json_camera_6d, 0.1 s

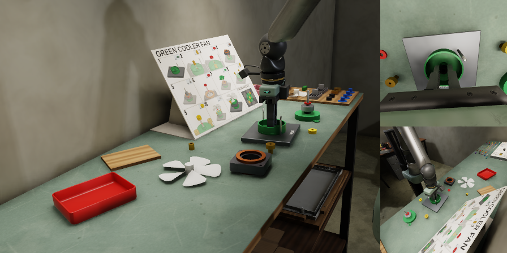R 243 -13 1099, 6 94 33, 43 -32 84, 15. Base. Camera 404, -7 -94 -33
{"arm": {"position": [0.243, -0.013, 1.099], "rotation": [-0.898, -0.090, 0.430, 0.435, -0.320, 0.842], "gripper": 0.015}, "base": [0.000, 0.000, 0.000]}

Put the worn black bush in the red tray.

{"arm": {"position": [0.242, -0.019, 1.096], "rotation": [-0.899, -0.090, 0.429, 0.434, -0.320, 0.842], "gripper": 0.000}, "base": [0.000, 0.000, 0.000]}
